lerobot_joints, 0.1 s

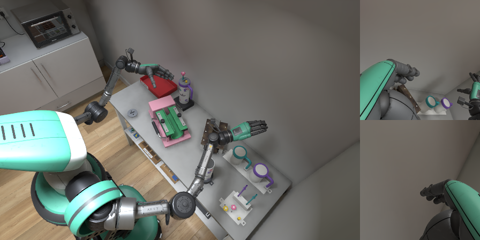R joints 75 41 -72 67 -21 -54 98, 767 -371 415, 77 -38 -52, 43 -30 85, 96, tips 15 -12 123, 21 106 124, 4 106 125, -13 107 122, -28 104 102. L joints 56 18 -7 94 64 -80 61, 579 86 542, 0 -94 -35, -100 -4 9, 96, tips 15 12 123, 21 -106 124, 4 -106 125, -13 -107 122, -28 -104 102. Torso joints 334. Base. Camera 112 -523 1265, 41 42 -81, 73 -69 1
{"right_j1.pos": 75.1, "right_j2.pos": 40.6, "right_j3.pos": -72.5, "right_j4.pos": 67.1, "right_j5.pos": -21.4, "right_j6.pos": -53.5, "right_j7.pos": 97.9, "right_grip.pos": 100, "right_thumb_x.pos": 15.0, "right_thumb_y.pos": -12.0, "right_thumb_z.pos": 123.1, "right_index_x.pos": 21.1, "right_index_y.pos": 105.7, "right_index_z.pos": 124.2, "right_middle_x.pos": 4.0, "right_middle_y.pos": 106.4, "right_middle_z.pos": 125.3, "right_ring_x.pos": -12.5, "right_ring_y.pos": 106.7, "right_ring_z.pos": 121.6, "right_little_x.pos": -28.1, "right_little_y.pos": 104.4, "right_little_z.pos": 102.2, "left_j1.pos": 56.1, "left_j2.pos": 18.3, "left_j3.pos": -7.5, "left_j4.pos": 94.2, "left_j5.pos": 64.0, "left_j6.pos": -80.0, "left_j7.pos": 61.4, "left_grip.pos": 100, "left_thumb_x.pos": 15.0, "left_thumb_y.pos": 12.0, "left_thumb_z.pos": 123.1, "left_index_x.pos": 21.1, "left_index_y.pos": -105.6, "left_index_z.pos": 124.2, "left_middle_x.pos": 4.0, "left_middle_y.pos": -106.2, "left_middle_z.pos": 125.3, "left_ring_x.pos": -12.6, "left_ring_y.pos": -106.9, "left_ring_z.pos": 121.5, "left_little_x.pos": -28.1, "left_little_y.pos": -104.4, "left_little_z.pos": 102.2, "t1.pos": 333.6, "forward.pos": 0.0, "left.pos": 0.0, "turn_left.pos": 0.0}

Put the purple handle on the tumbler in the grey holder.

{"right_j1.pos": 73.0, "right_j2.pos": 44.3, "right_j3.pos": -70.6, "right_j4.pos": 71.1, "right_j5.pos": -11.8, "right_j6.pos": -50.9, "right_j7.pos": 94.3, "right_grip.pos": 100, "right_thumb_x.pos": 14.9, "right_thumb_y.pos": -12.0, "right_thumb_z.pos": 123.1, "right_index_x.pos": 21.1, "right_index_y.pos": 105.6, "right_index_z.pos": 124.2, "right_middle_x.pos": 3.9, "right_middle_y.pos": 106.3, "right_middle_z.pos": 125.3, "right_ring_x.pos": -12.6, "right_ring_y.pos": 106.7, "right_ring_z.pos": 121.6, "right_little_x.pos": -28.1, "right_little_y.pos": 104.4, "right_little_z.pos": 102.2, "left_j1.pos": 56.1, "left_j2.pos": 18.3, "left_j3.pos": -7.5, "left_j4.pos": 94.2, "left_j5.pos": 63.9, "left_j6.pos": -80.0, "left_j7.pos": 61.4, "left_grip.pos": 100, "left_thumb_x.pos": 15.0, "left_thumb_y.pos": 12.0, "left_thumb_z.pos": 123.1, "left_index_x.pos": 21.1, "left_index_y.pos": -105.6, "left_index_z.pos": 124.2, "left_middle_x.pos": 4.0, "left_middle_y.pos": -106.2, "left_middle_z.pos": 125.3, "left_ring_x.pos": -12.6, "left_ring_y.pos": -106.9, "left_ring_z.pos": 121.5, "left_little_x.pos": -28.1, "left_little_y.pos": -104.4, "left_little_z.pos": 102.2, "t1.pos": 333.6, "forward.pos": 0.0, "left.pos": 0.0, "turn_left.pos": 0.0}
